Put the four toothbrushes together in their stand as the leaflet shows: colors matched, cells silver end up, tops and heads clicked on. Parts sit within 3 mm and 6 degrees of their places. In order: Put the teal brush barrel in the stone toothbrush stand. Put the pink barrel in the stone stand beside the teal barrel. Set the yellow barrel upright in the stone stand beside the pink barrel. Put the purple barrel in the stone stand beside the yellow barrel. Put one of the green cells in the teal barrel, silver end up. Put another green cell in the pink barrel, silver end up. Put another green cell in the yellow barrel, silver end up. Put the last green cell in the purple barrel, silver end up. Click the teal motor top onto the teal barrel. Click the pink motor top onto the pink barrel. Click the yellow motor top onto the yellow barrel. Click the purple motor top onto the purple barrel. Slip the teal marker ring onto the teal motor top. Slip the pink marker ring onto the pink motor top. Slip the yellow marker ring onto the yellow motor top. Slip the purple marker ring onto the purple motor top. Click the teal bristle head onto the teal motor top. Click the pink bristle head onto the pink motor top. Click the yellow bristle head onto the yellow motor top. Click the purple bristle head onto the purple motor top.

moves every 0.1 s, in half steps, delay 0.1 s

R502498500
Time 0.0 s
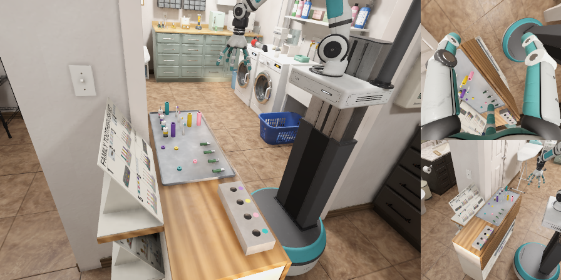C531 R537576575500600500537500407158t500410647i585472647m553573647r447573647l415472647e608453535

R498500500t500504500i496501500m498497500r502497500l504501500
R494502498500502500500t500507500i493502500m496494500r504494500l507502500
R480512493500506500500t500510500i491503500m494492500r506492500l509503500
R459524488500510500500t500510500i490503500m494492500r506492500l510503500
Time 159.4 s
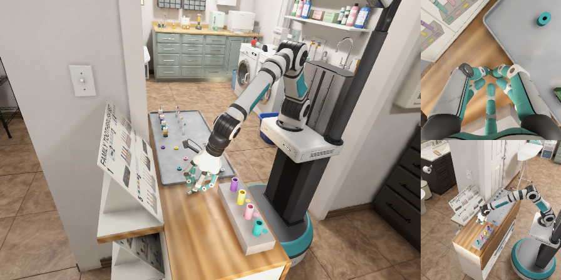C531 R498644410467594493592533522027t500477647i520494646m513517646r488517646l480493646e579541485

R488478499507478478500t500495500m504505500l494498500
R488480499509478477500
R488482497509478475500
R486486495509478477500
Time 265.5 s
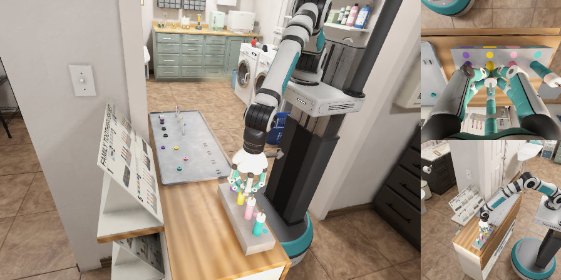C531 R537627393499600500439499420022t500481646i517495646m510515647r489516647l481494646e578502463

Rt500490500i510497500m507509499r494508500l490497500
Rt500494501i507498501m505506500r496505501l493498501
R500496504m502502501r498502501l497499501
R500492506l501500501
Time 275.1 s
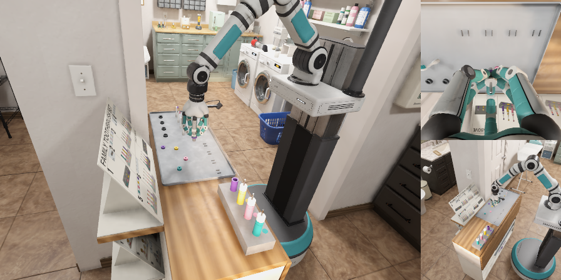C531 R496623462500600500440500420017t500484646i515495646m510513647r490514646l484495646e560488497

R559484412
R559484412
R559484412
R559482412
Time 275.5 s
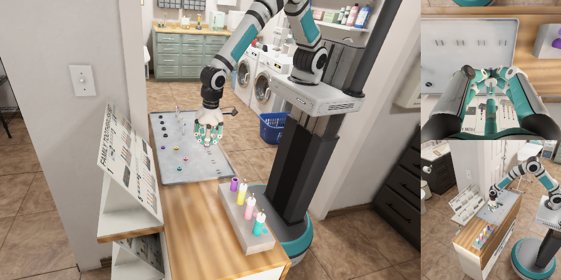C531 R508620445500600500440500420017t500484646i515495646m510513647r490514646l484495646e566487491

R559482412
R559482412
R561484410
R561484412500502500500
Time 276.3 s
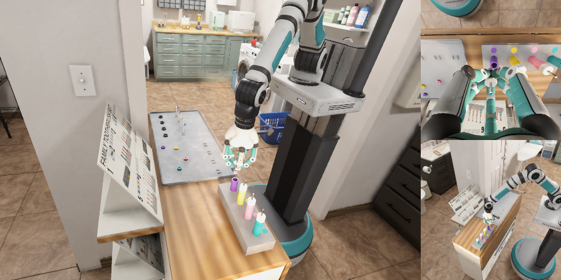C531 R532618409500600501439501421017t500484646i515495646m510513647r490514646l484495646e578490474

R502508500
hold
hold
R502498502498500500500
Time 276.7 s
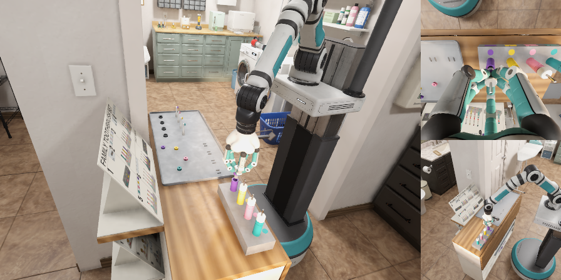C531 R533620408500600501439500421017t500484646i515495646m510513647r490514646l484495646e578492472

Rr521470471
hold
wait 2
R498496506
hold
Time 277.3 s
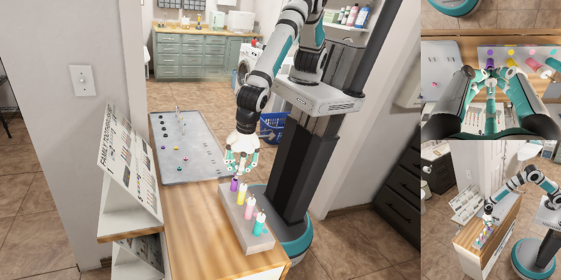C531 R533620408500600500439500421017t500484646i515495646m510513647r490513646l484495646e578492472

R500498504
hold
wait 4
R502500502
R500504502
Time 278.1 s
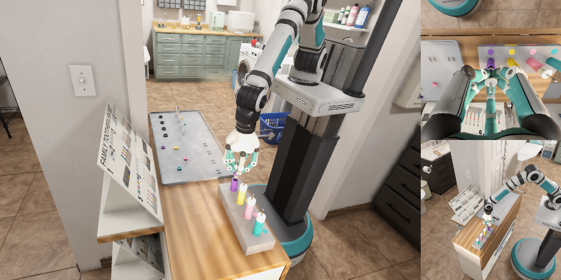C531 R533620408500600500439500421017t500484646i515495646m510513647r490513646l484495646e577492473

R500508502m477472472l534513472
R500508502
R502508502
R502510504
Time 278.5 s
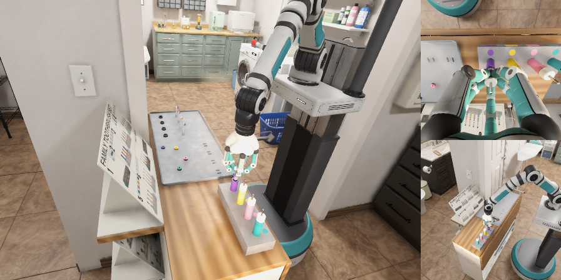C531 R532622408500600500439500421017t500484646i515495646m510513647r490514646l484495646e577493472

R502510504
R500508504
R500508502
R502510502
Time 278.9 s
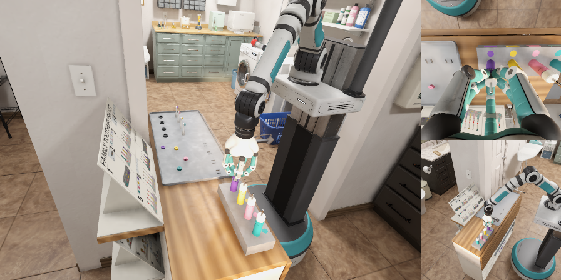C531 R533625408500600500439500421017t500484646i515495646m510513647r490514646l484495646e576494471

R502508502
R502508504
R500508504
R502512504
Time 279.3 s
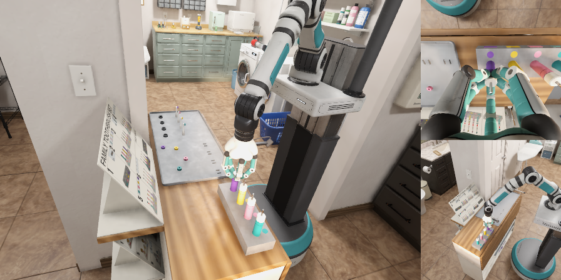C531 R533627408500600500439500421017t500484646i515495646m510513647r490513646l484495646e576495470

R502516504
R502520504
R502522504t499523485m477472473
R504526504t500525484m478470472r521471473l534511473
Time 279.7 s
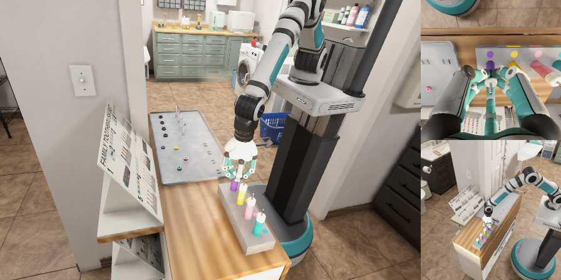C531 R532627408499600499439499421017t500484646i515495645m510513647r490513646l484495646e575496470

R500498502
R500498504
hold
hold
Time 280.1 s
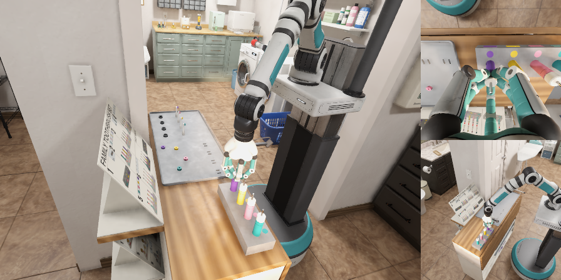C531 R532627407500600500439500421017t500484646i515495645m510513647r490513646l484495646e576496470

hold
hold
R500498502
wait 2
R502498504
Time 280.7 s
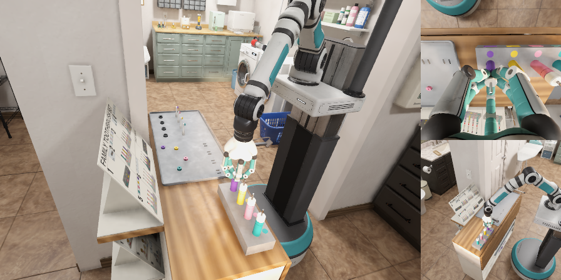C531 R532627407500600500439500421017t500484646i515495645m510513647r490513646l484495646e575496470

hold
R500498502
hold
hold
hold
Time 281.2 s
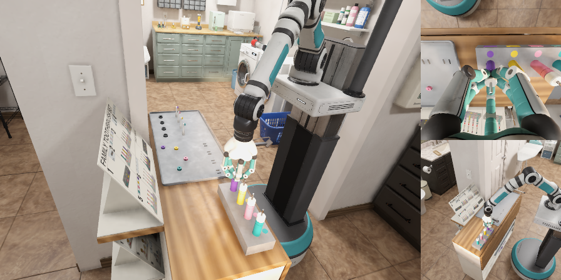C531 R532627407500600500439500421020t500482646i517494646m511514647r489515647l483495647e575496470

Rt500517490i478507485m484479483r515480484l524508484
Rt500504498i494502497m496495497r504495497l506502497
Rt500499500i501500500m500501500r499500500l499500500
hold
Rt500500499m500500499r500500499
Rt500500499i500500499m500500499r500500499l500500499
Rt500497499i503499499m502502499r498503499l497499499
Rt500494500i506498500m504506499r497505499l494498499
Rt500493501i507498501m504506500r497505500l493498500
Rt500496501i504499501m502504501r498503501l496499501
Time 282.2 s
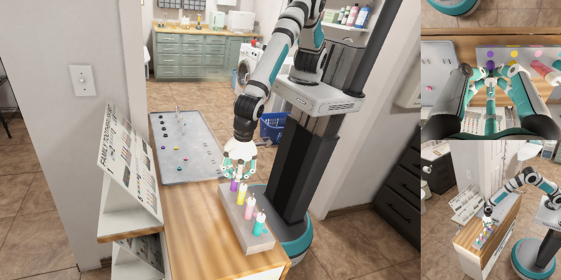C531 R532627407500600500439500421026t500479646i520493645m513517646r487517646l480494646e575496470

R502496504t500499501i501500501l499500501
R504494504t500501500
R504484504m500499500l501500500
R502458504
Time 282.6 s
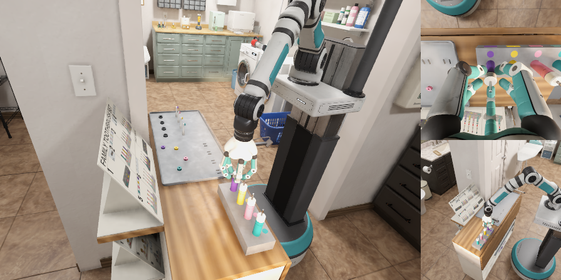C531 R532627408500600500439500421034t500475647i524492647m515521647r485520647l476493647e576495470

R494434508
R475426522
R454438535
R433472548
